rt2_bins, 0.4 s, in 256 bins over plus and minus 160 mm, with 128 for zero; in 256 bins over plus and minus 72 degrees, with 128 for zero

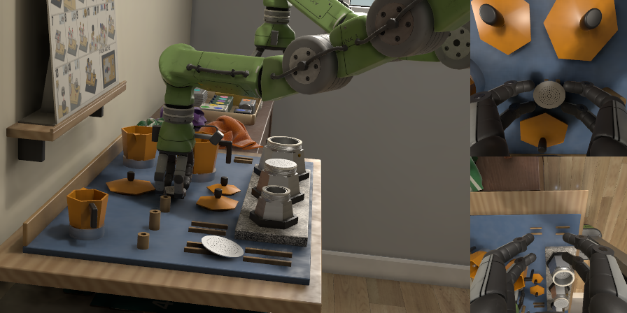R 418 -432 1021, 0 1 -100, -100 -1 0, 45, tips 19 -30 147, 18 31 146, -18 30 147, -18 -30 146. L 576 -105 847, 0 0 -100, 0 100 0, 40, tips 19 28 130, 18 -28 131, -18 -28 131, -18 28 130. Base. Camera 334 1328 1329, 8 -96 -26, -99 -11 8

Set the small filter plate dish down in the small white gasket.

0 128 128 128 128 128 128 164 128 128 128 128 128 128 128 128 128 128 128 128 128 128 128 128 128 128 192 128 125 128 128 132 128 128 132 128 128 125 128 128 128 128
